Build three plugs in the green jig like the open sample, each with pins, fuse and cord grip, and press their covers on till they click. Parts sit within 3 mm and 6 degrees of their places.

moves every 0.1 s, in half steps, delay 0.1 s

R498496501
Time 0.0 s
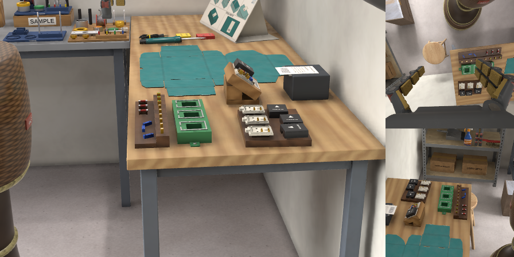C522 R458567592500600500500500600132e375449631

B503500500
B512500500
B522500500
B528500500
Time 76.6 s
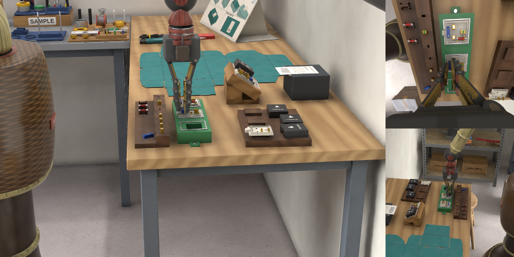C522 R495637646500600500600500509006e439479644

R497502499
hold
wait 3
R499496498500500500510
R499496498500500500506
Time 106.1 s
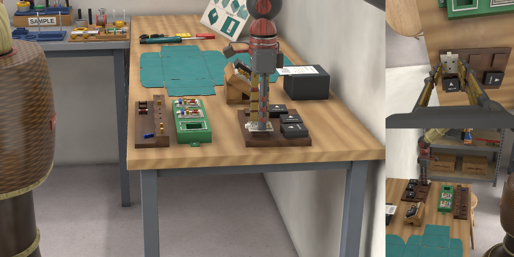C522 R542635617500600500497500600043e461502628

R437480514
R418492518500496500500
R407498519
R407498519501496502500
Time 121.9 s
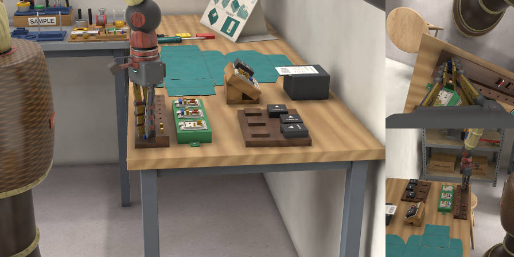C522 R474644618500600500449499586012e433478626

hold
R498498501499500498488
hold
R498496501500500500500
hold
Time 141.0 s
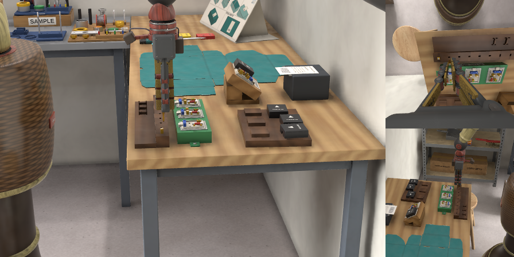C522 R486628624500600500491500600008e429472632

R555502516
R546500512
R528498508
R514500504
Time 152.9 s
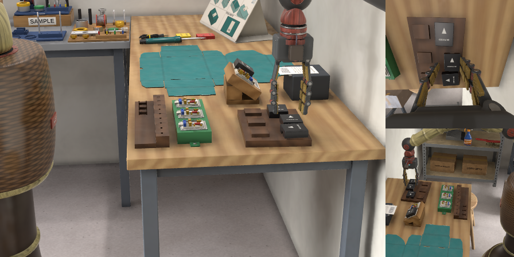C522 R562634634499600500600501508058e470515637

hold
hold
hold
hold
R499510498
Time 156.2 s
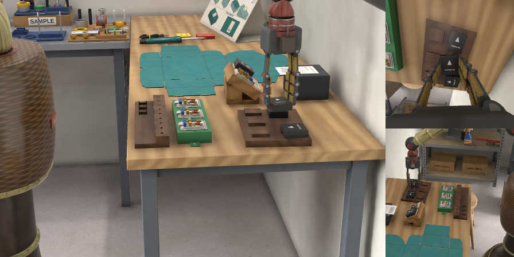C522 R554630640501600500593500536049e465506640

R407496551501432502500
R407498551501432502500
R409496550501434502500
R407496551501434502500
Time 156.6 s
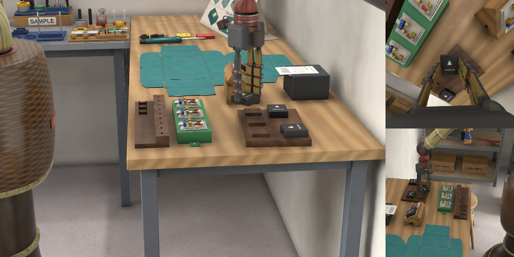C522 R533630651501600500563499577049e455492646

R407496551501434502500
R412496547501436502500
R421496542501442502500
R433498534501452502500
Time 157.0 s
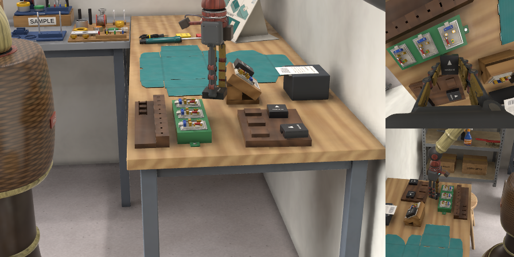C522 R514630662501600500519500598049e445483651

R448498527501462502500
R466496517501474502500
R480496509500486500500
R490496503500494500500
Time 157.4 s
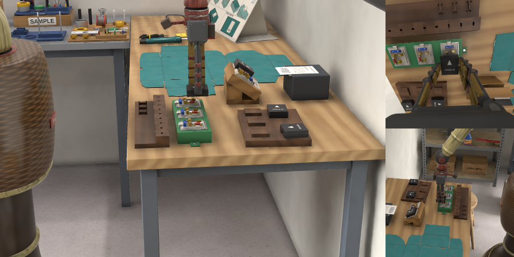C522 R504630667500600500494500600049e439479655

hold
hold
hold
R497496499
hold
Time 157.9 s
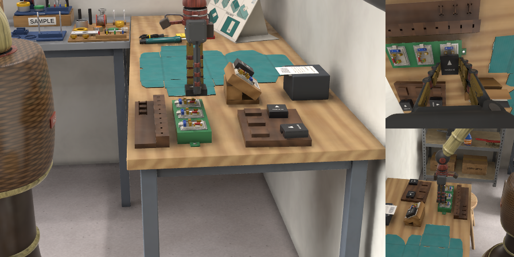C522 R503630668500600500492500600049e439479655

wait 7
R480504492506500506500
R467510488513502513500
R474516490509502510500
R490518495
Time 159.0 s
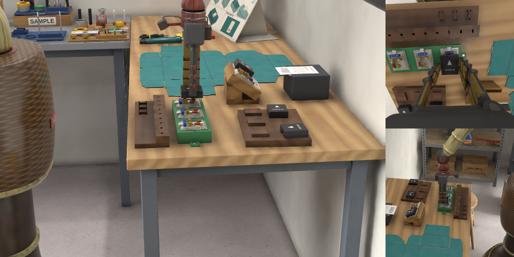C522 R500631667495600504493496600049e439479653

R496516499
R498510501
hold
R497498499
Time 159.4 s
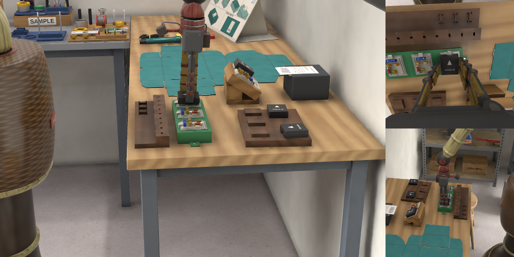C522 R499635667494600505493494600049e442482653

R496496499
hold
R496498501499500498500
R494498502497500497500
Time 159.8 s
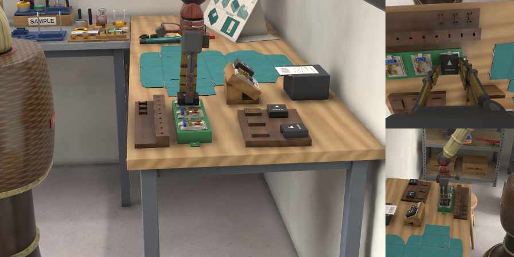C522 R498635667494600505493494600049e441482653

R494498502494500496500
R494500502494500496500
R496502499496500495500
R496502499496500495500
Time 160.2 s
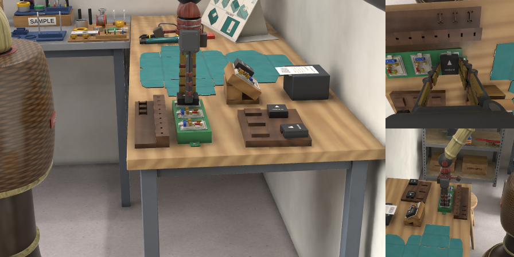C522 R498636667498600502493498600049e440481655

hold
hold
hold
R497506497
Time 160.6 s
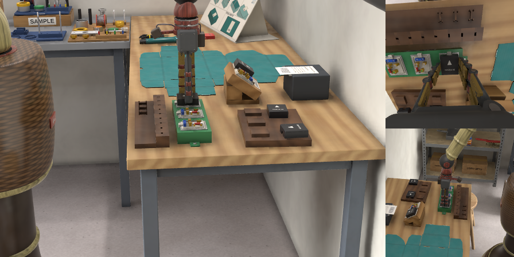C522 R498636667500600500493500600049e439481656

R497512497
R497516497
R497520497
hold
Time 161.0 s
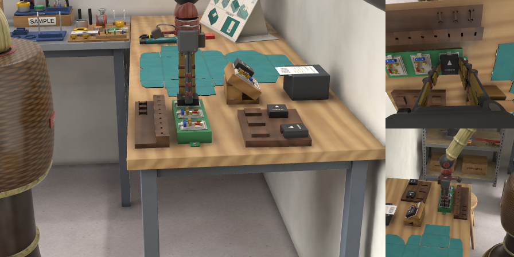C522 R498636667500600500493500600049e440481656

hold
hold
R497510497
R497500497
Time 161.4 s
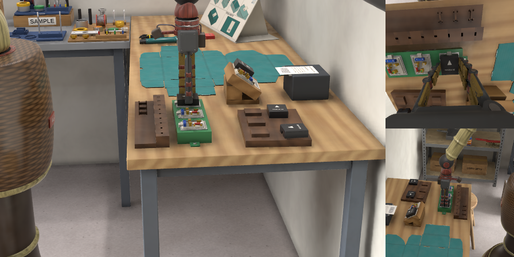C522 R498636667500600500493500600049e440482656

R497498497
R495498497500500500510
R495498497500500500507
hold
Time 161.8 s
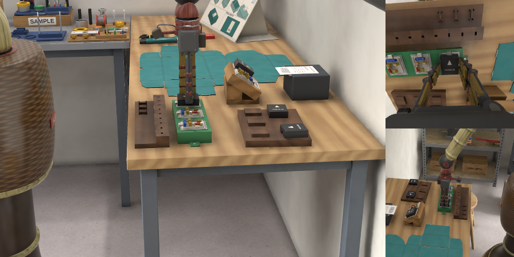C522 R498636667500600500493500600049e440481656

hold
hold
hold
hold
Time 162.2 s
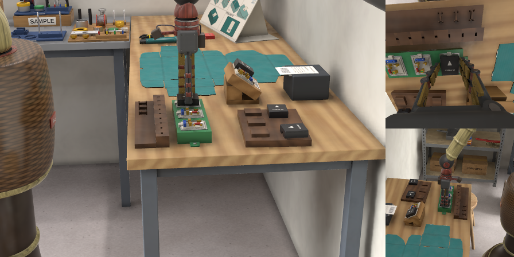C522 R498637667500600500493500600056e440481656

hold
R497482499
R501470497
R515464487500500500503
R531470473500498500503
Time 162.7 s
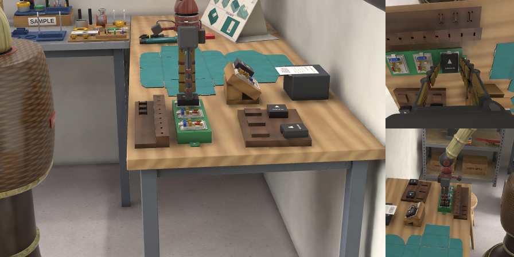C522 R498633667500600500493500600056e438479655

R555482455500498500503
R571496441
R580502434500498500500
R580500434
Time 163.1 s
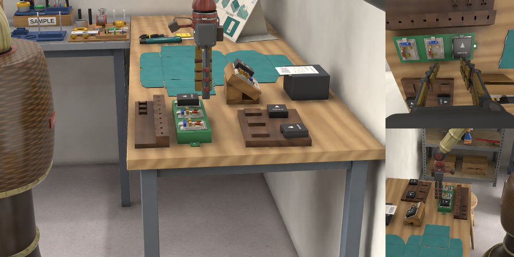C522 R509630659499600500492500600059e442481650

R578500435499498498500
R578498437
R580500436499498498500
R580500434
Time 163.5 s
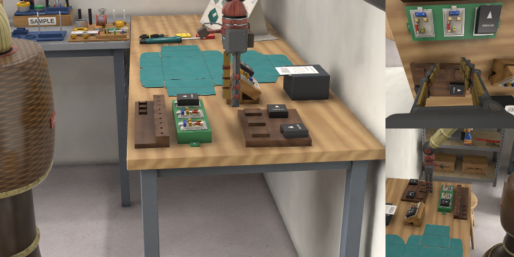C522 R530631643499600500490500600059e452489643

R580502434499498498500
R580502434
R578500437
R575500440499498498500
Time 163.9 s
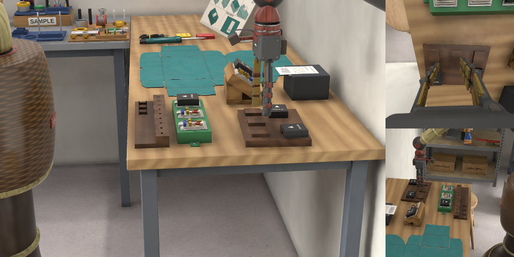C522 R548632629499600500489499599059e461501635

R563504448
R550506459
R533506473499498496500
R518502484
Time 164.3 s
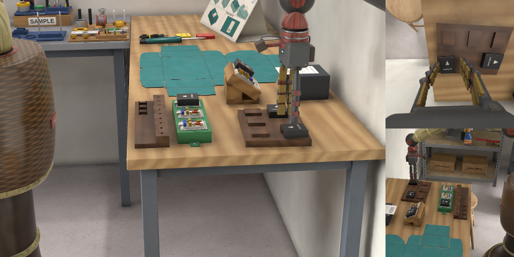C522 R562633619499600501488499599059e469514630

R504500494
hold
hold
hold
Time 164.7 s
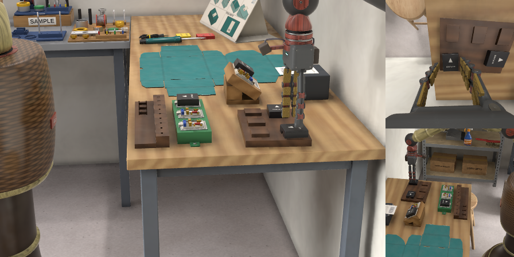C522 R563634617500600500487500599059e470516628

hold
hold
hold
R499496503
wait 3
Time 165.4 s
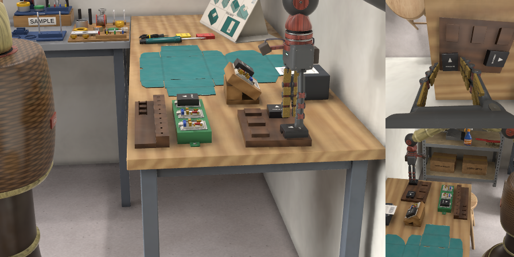C522 R563634618500600500487500599059e470516629

R497510503
R497524505
R499528503
R500520500
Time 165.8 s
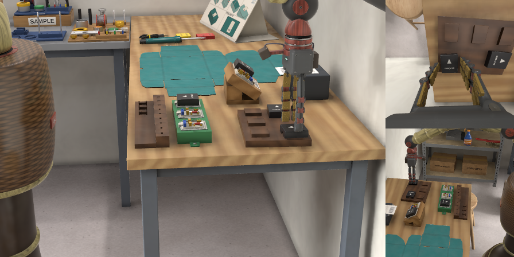C522 R563638618500600500487500599059e471518629

hold
R496498499
hold
R496498501500500500460
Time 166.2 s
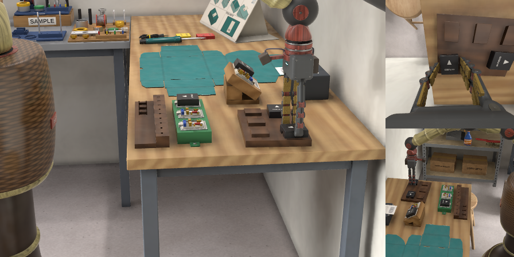C522 R564640618500600500487500599059e471520629

R498498501500500500460
R498496501500500500460
hold
hold
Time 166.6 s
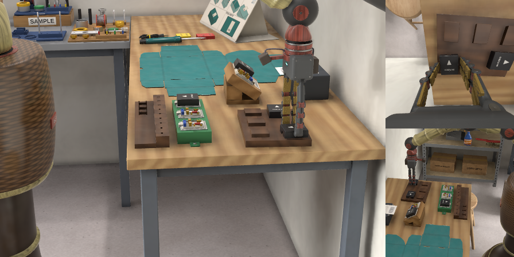C522 R564640618500600500487500599056e471521629

R497498499500500500460
R497498499500500500490
R498498501500500500490
R498498501500500500490
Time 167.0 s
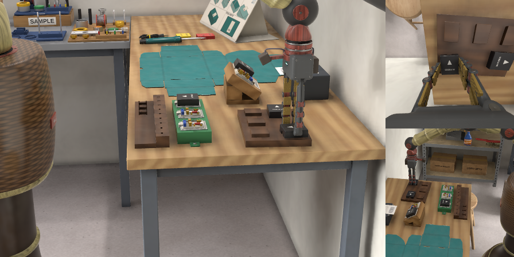C522 R564640618500600500487500599049e471521629

hold
hold
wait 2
R497478499
R494458502
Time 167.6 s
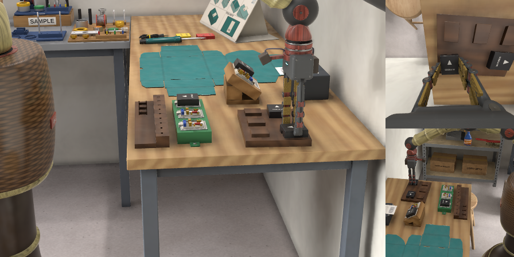C522 R564640618500600500487500599049e471521629

R482446508
R461450517500502500500
R440466528
R422482538
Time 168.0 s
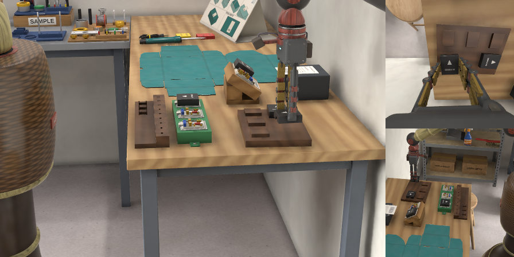C522 R558630621501600500488500599049e467511630

R413494543501502502500
R414496545
R413498543501502502500
R412498541
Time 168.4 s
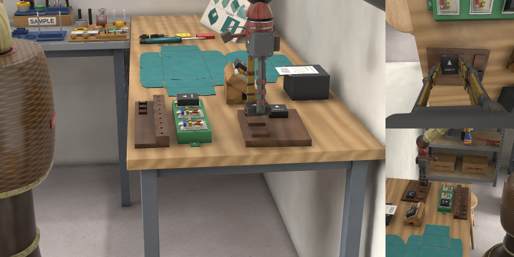C522 R540630630501600500489500599049e458496635

R413498543
R413496543501502502500
R414496540
R418498539
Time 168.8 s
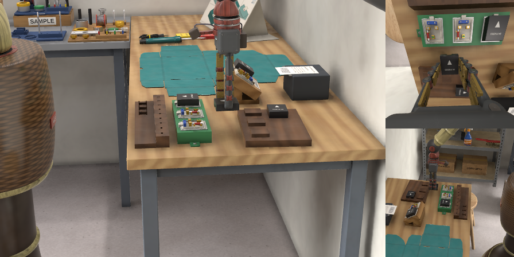C522 R521630639501600500491500600049e448486640

R431498533
R447496525
R465496515501502502500
R477498507
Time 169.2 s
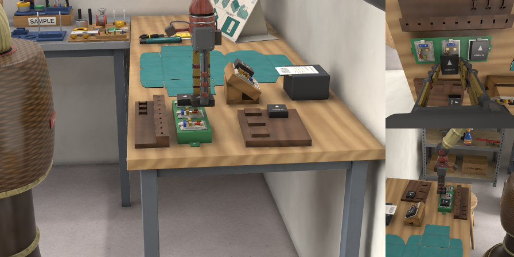C522 R508630646501600500490500600049e441480644

R489498504
R494498500
hold
hold
hold
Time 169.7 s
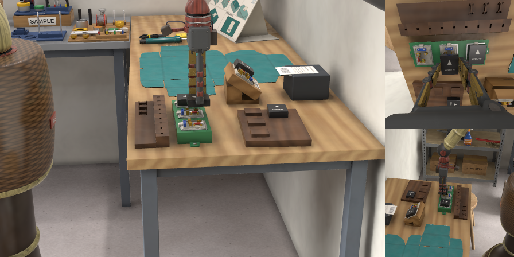C522 R505630647500600500491500600049e440479644

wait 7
R499498496
hold
hold
R497496499
hold
hold
hold
hold
R484502495506500506500
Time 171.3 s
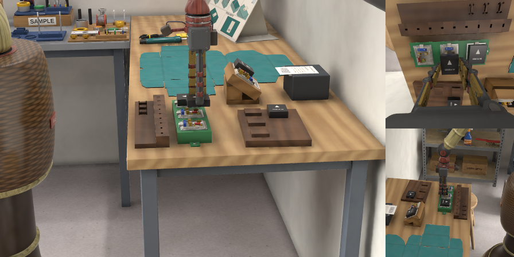C522 R505630647500600500491500600049e440479644

R468508491513502513500
R474516492
R488520495
R496516499
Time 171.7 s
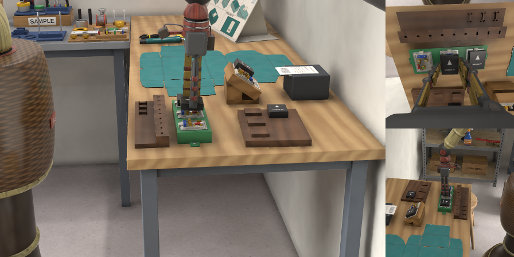C522 R501632646494600505492494600049e441480641

R498508501500500500500
R499502498
R497498499
hold
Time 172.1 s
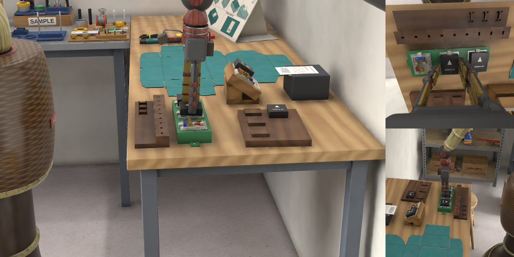C522 R501635646494600505492494600049e443482641

R496498501
R494498502499500498500
R494498502497500497500
R494500502494500496500
